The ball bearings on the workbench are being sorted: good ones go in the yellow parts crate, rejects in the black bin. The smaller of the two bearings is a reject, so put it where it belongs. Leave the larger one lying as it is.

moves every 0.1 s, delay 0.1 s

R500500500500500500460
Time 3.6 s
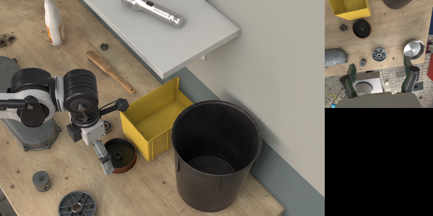C554 R458763402500600500561500421126e335676381

R498505506500500500460
R496513516500500500460
R492524530500500500460
R488536542500500500460
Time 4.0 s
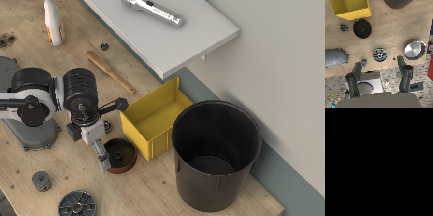C554 R458765404500600500561500421095e335676381

R485544550501500499466
R483549554
R483550558
R484548561
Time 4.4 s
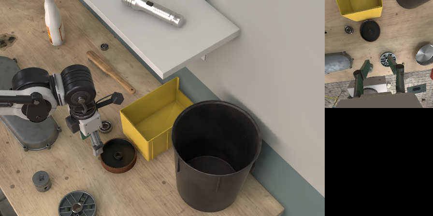C554 R453778419501600500561499421054e338676382

R486543565
R488538569501500499500
R490532572
R492528574502500499500
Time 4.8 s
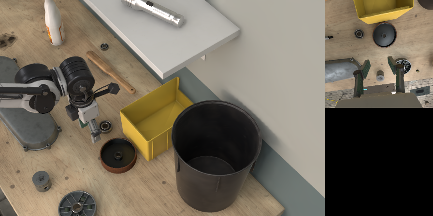C554 R449792439502600500561499421054e345677387

R494524576
R495520577
R496517579
R497514579502500499500
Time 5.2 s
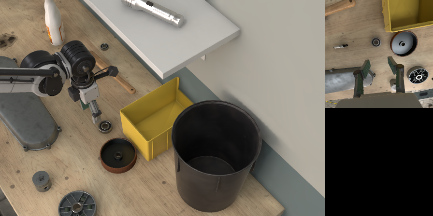C554 R447799462502600501561499421054e354679395

R498512580
R499511580
R500510580
R500509580501500499500
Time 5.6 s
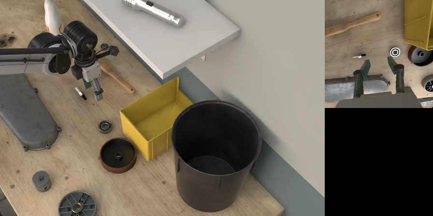C554 R446803486503600502561499420054e362684407

R500508580
R500508580502500499500
R501508580
R501508580
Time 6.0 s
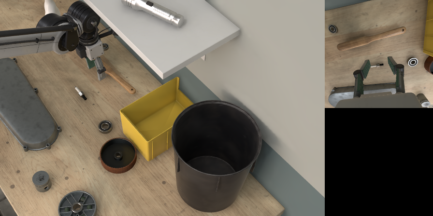C554 R446806511504600502561499420054e368690421

R501508580501500499500
R501508580
R501509578
R501511576502500499500
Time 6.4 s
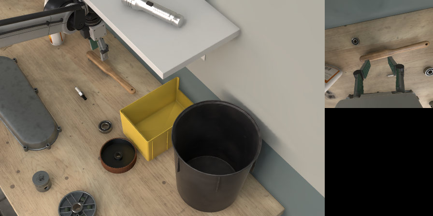C554 R447808535505600503560499420054e373700436

R501512567
R501513554
R501512537
R501510522
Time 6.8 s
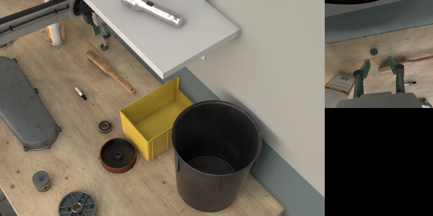C554 R447812555505600503560500420054e377713450

R500507511
hold
hold
hold
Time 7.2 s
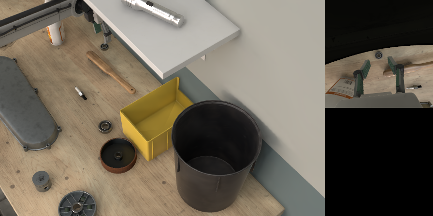C554 R447814559505600504560500420054e378717453

R501502500
R500509501
R500519502
R499529502
R499535502
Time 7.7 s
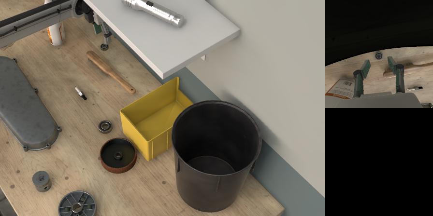C554 R447816559505600504560500420054e378718454

R500532501
R500526500
R500518500
R500512499
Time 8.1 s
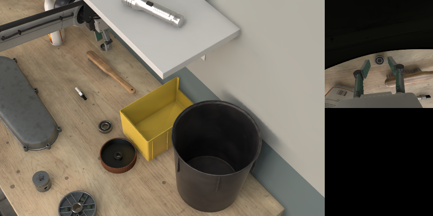C554 R447826560505600504560500420054e380722456

R500506500
hold
hold
R500500500500500500460
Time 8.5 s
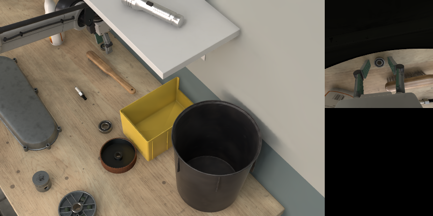C554 R447829560505600504560500420054e380723457

R500500500500500500460
R500500500500500500460
R500501500500500500460
R500501500500500500467
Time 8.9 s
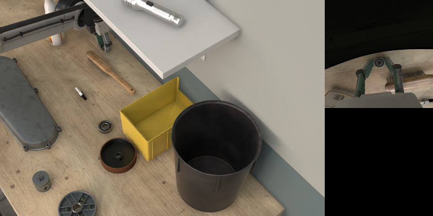C554 R447829560505600504560500420032e380723457

hold
R500496500
R500489500
R499480499
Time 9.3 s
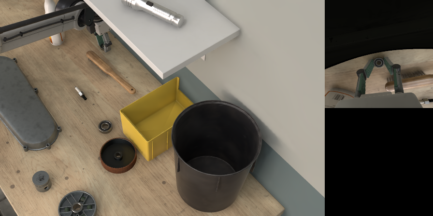C554 R447829560505600504560500420032e380723457

R498471499
R498469498
R498472498
R498480499
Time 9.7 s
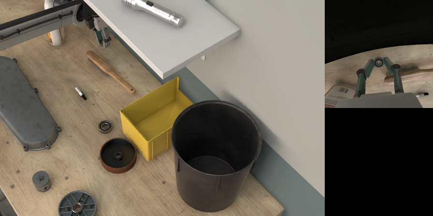C554 R446821560505600504560500420032e379720455

R499488499
hold
hold
hold
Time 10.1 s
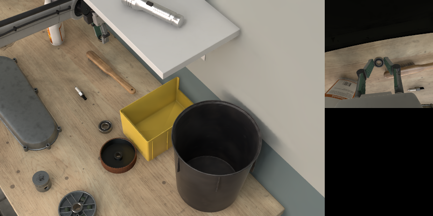C554 R446816559505600504560500420032e378717454

hold
R498496489
R497491475
R496486457
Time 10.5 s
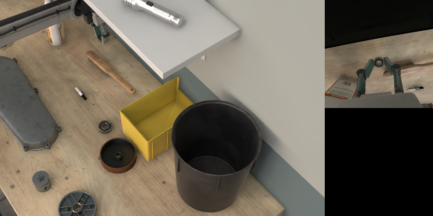C554 R446816558505600504560500420032e378717453

R497483443
R498482433
R498481428499502501500
R500480425499505501500
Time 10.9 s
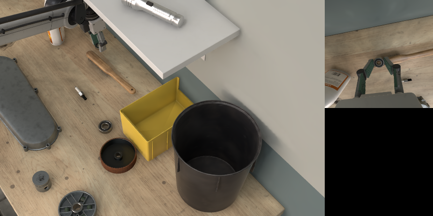C554 R445811541506600505560501420032e375706443

R500481425498507501500
R501481425498509501500
R501481425498509502500
R502480425498510502500
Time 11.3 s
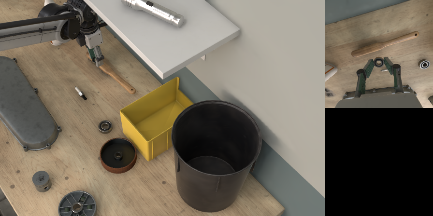C554 R445805518505600504555500416032e370694428

R503480425498511502500
R504480425498511502500
R505480425498511502500
R506479425499512502500
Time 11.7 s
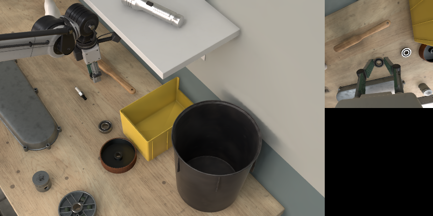C554 R446799495503600502545500411032e364686414

R506479426499512502500
R507478426499512502500
R509477427498512502500
R511475428498513502500
